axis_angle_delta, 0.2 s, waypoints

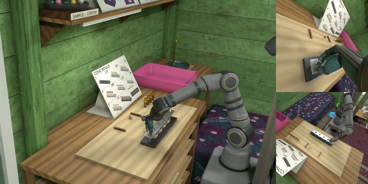R 474 98 91, -1 0 -100, 63 -77 -1, 20, tips 10 23 104, 18 54 105, 4 57 105. Base. Camera -1 1325 854, 38 -84 -39, -90 -43 5

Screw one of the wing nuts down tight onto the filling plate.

position: -0.1 -0.2 0.0; rotation: -0.02 0.00 -1.00 24.0; gripper: 0.4; thumb: 0.4 0.8 -0.2; index: 0.0 -0.3 -0.1; middle: 0.0 -0.3 -0.1
base: 0.0 0.0 0.0
